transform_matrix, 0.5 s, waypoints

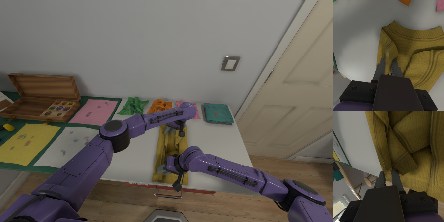R 334 50 830, -1 61 -79, 1 -79 -61, 22. L 556 41 839, -1 44 -90, 1 -90 -44, 22. Base. Head 6 46. Camera 131 8 1454, 69 7 -72, 10 -100 0
right matrix: 1.000 0.010 -0.008 0.334 0.013 -0.789 0.614 0.050 0.000 -0.615 -0.789 0.830; gripper: 0.022
left matrix: 1.000 0.014 -0.008 0.556 0.016 -0.899 0.437 0.041 -0.001 -0.437 -0.899 0.839; gripper: 0.022
base: 0.000 0.000 0.000
head: 0.100 0.799

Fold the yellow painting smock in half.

right matrix: 1.000 0.010 -0.008 0.335 0.013 -0.789 0.615 0.020 0.000 -0.615 -0.789 0.836
left matrix: 1.000 0.014 -0.006 0.556 0.015 -0.899 0.437 0.010 0.001 -0.437 -0.899 0.842
